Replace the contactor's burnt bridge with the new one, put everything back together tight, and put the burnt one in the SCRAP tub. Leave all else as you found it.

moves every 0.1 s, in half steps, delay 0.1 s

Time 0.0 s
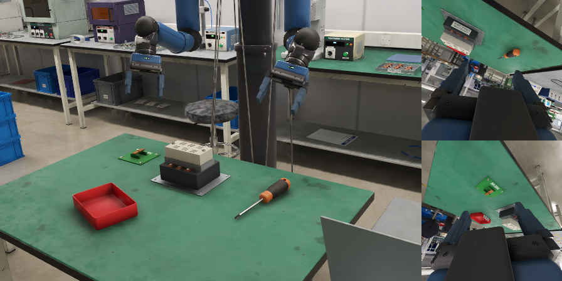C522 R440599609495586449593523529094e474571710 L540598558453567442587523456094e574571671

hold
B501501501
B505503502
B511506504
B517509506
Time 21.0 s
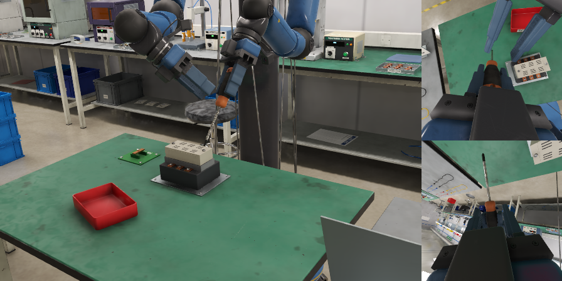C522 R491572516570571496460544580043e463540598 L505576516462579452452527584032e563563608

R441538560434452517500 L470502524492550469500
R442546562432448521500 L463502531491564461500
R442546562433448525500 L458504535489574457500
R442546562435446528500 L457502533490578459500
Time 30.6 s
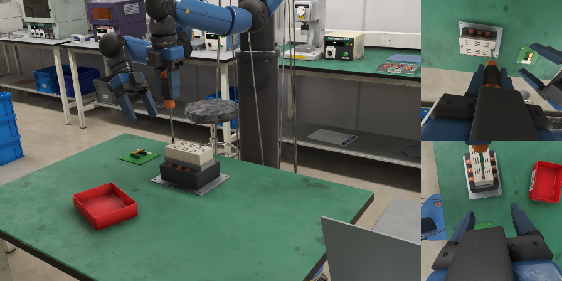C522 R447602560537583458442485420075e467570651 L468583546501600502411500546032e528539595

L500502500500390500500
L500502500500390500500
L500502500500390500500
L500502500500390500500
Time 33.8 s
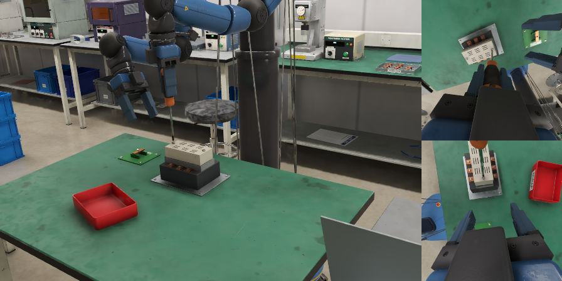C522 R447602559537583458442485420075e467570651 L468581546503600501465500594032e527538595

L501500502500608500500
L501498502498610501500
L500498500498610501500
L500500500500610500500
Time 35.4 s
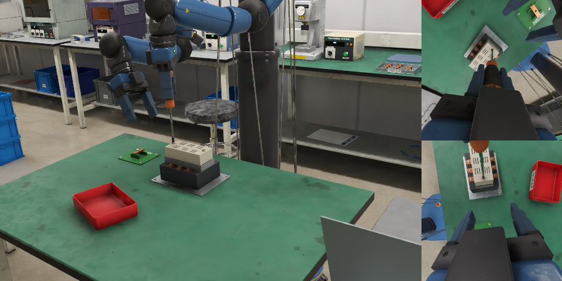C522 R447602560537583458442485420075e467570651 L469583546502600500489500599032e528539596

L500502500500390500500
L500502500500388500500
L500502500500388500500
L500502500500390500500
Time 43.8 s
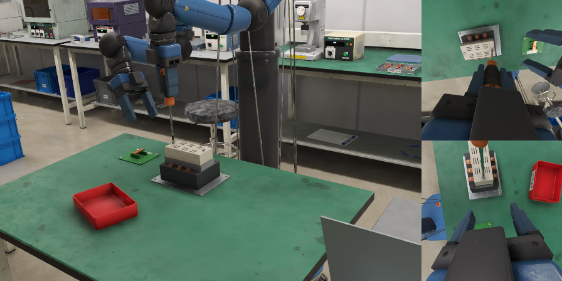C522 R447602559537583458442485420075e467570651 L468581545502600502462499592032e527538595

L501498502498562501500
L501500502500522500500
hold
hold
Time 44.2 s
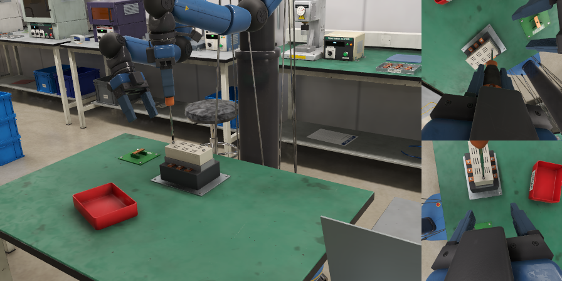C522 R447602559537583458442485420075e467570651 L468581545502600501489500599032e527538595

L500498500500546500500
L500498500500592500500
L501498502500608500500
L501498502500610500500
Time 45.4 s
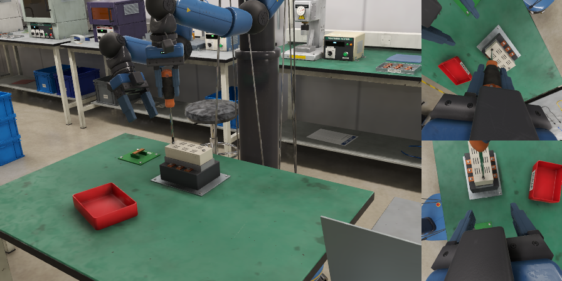C522 R447602559537583458442485420075e467570651 L468583545501600497599500515032e528540597

L501502502500392500500
L500502500499388498500
L500502500502388499500
L502502499500390500500
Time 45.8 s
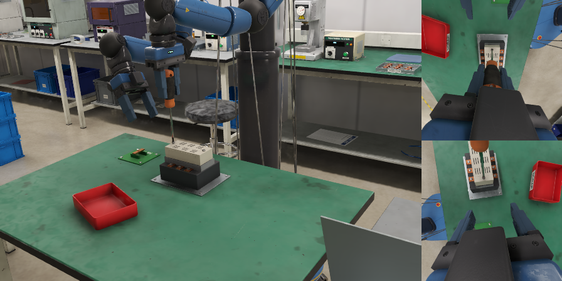C522 R447602560537583458442485420075e467570651 L468583545502600499556500583032e528539596

L501502502500390500500
L501502502500390500500
L500502500500390500500
L500502500500388500500
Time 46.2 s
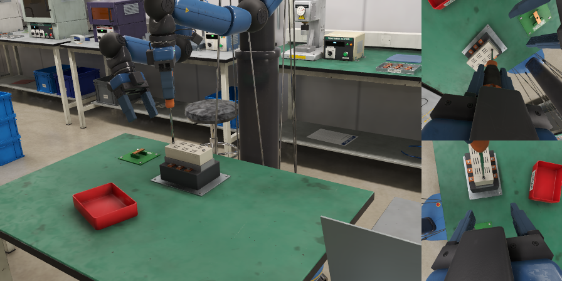C522 R447602560537583458442485420075e467570651 L469583546502600501476500597032e528539595

L500502500500388500500
L500502500500390500500
L500502500500390500500
L500502500500390500500
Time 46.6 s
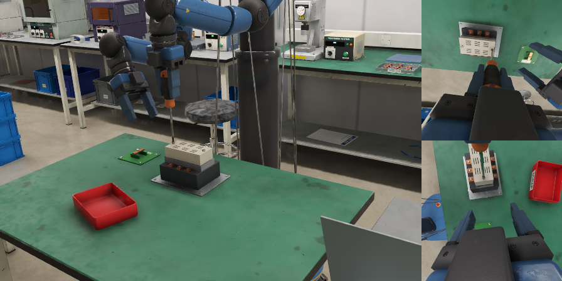C522 R447602560537583458442485420075e467570651 L468583546501600503412500547032e528539595

L500502500500390500500
L500502500500390500500
L500502500500388500500
L499502498499388498500
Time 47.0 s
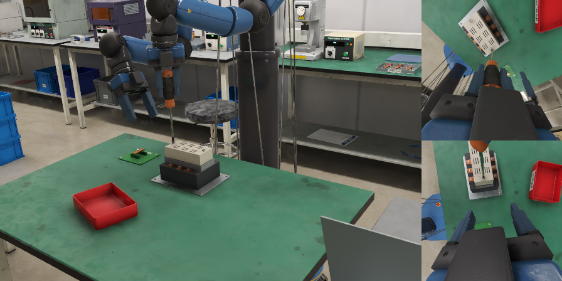C522 R447602560537583458442485420075e467570651 L468583546499600503403499477032e528539595

L499502498499390498500
L502502499500390500500
L502502499500390500500
L502500499499400498500
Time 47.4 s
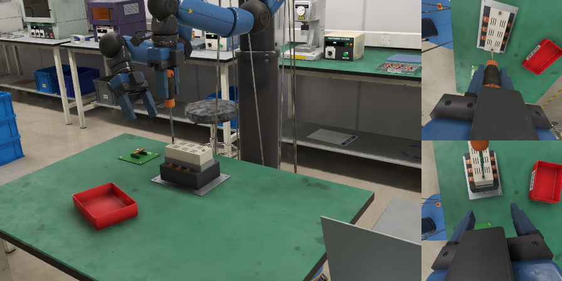C522 R447602560537583458442485420075e467570651 L468583546497600501462500408032e529540596

L500494500499452498500
L500488500499512498500
L500488500500564500500
L501494502500596500500
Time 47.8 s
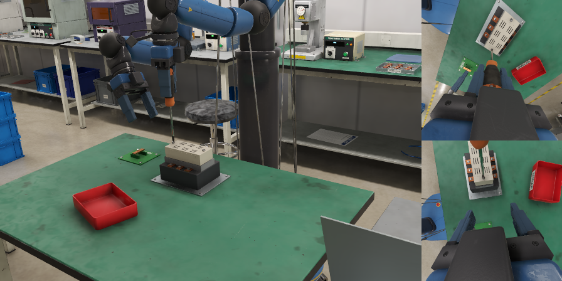C522 R447602559537583458442485420075e467570651 L468581546498600501462500408032e529540596

L503498501500608500500
L501498502500610500500
L501498502500610500500
L501500502500610500500
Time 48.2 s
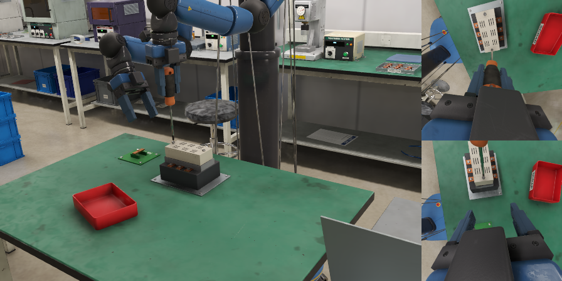C522 R447602559537583458442485420075e467570651 L468581546499600502406500466032e528539595

L500500500500610500500
L500498500500610500500
L500498500500610500500
L503498501500610500500
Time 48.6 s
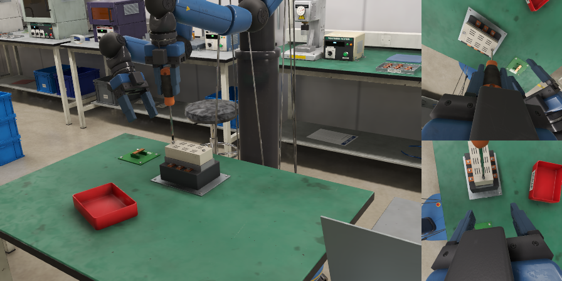C522 R447602559537583458442485420075e467570651 L468581546501600502411500546032e528538595

L503498501500610500500
L500498500500610500500
L500498500500610500500
L500498500500602500500
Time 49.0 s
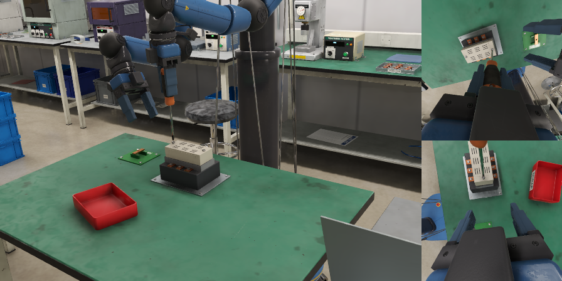C522 R447602559537583458442485420075e467570651 L468581546502600501475500597032e527538595

L500500500500564500500
L500500500500522500500
L500498500500504500500
hold
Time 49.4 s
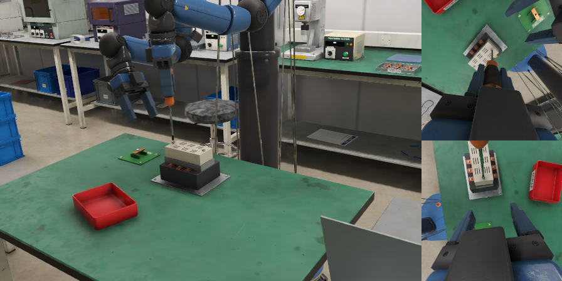C522 R447602559537583458442485420075e467570651 L468581546503600500504500600032e527538595

hold
L503500501500546500500
L502500499500592500500
L500498500500608500500
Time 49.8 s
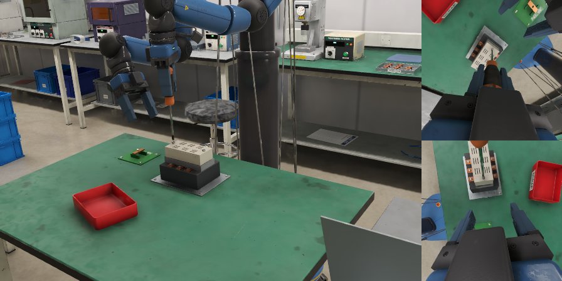C522 R447602559537583458442485420075e467570651 L469581545503600500537499593032e527539596

L500498500500610500500
L500500500500610500500
L500498500500610500500
L500498500500610500500
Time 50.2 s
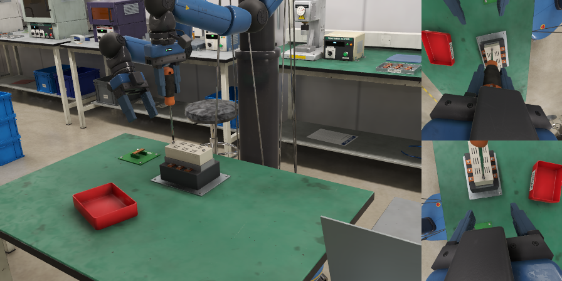C522 R447602559537583458442485420075e467570651 L468581545502600498594499535032e528540596

L500500500500602500500
L501508502500564500500
L501512502500516500500
L501510502500458500500
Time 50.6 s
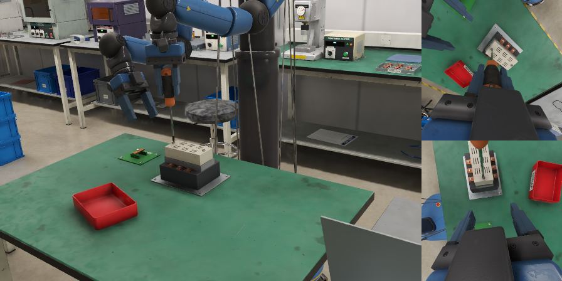C522 R447602559537583458442485420075e467570651 L468582545500600497599500488032e529541597

L502504499500412500500
L502504499499392498500
L502504499499388498500
L502504499499388498500
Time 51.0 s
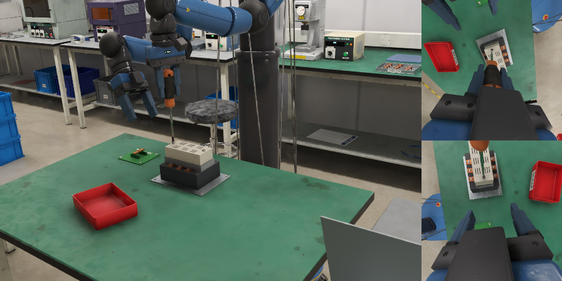C522 R447602560537583458442485420075e467570651 L468582545501600498587500549032e528540596

L502504499499388498500
L503504501500388500500
L503502501500388500500
L500502500499388498500
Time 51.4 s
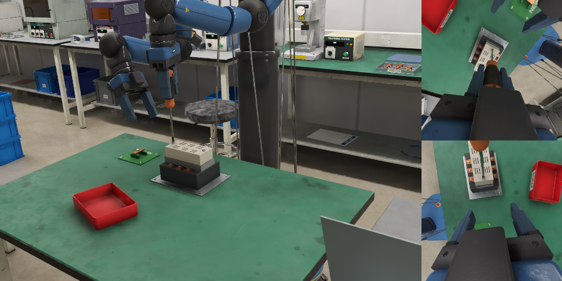C522 R447602560537583458442485420075e467570651 L469583546502600500511499599032e528539596

L500502500499388498500
L500502500499388498500
L502502499500390500500
L502502499500390500500
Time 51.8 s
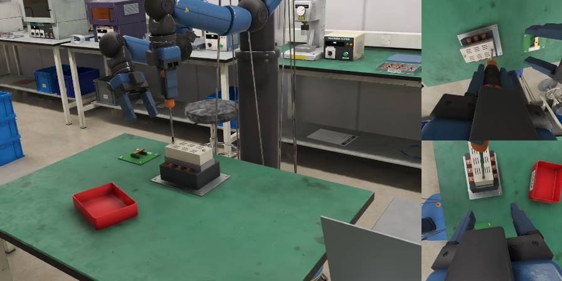C522 R447602560537583458442485420075e467570651 L468583546502600502434499575032e528538595

L500502500500388500500
L500502500499388498500
L500502500499388498500
L502502499499388498500
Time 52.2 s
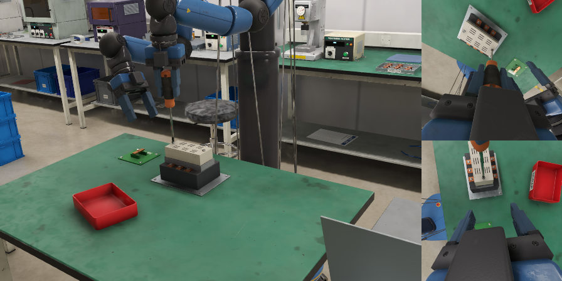C522 R447602560537583458442485420075e467570651 L468583546500600503400500502032e528539595

L502502499500388500500
L502502499499388498500
L500502500499390498500
L502502499499390498500
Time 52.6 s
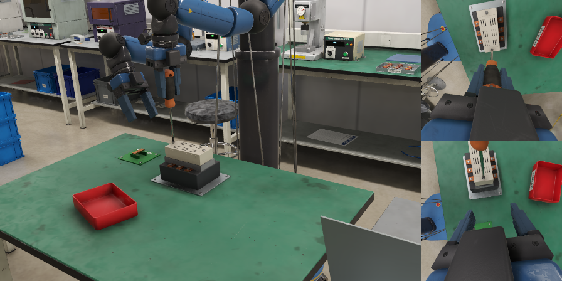C522 R447602560537583458442485420075e467570651 L468582546498600502432500427032e529540596

L502500499499400498500
L502494499499452498500
L502488499499512498500
L500488500499562498500
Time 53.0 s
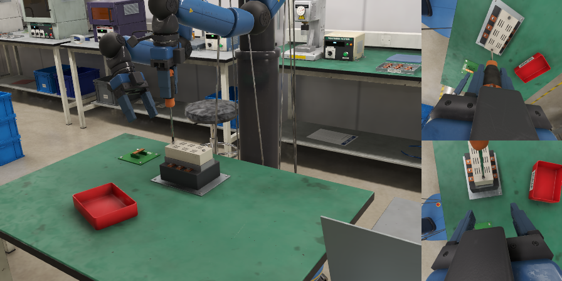C522 R447602559537583458442485420075e467570651 L468582546497600501466500406032e529541596

L501492502500596500500
L501498502500608500500
L501500502500610500500
L501498502500610500500
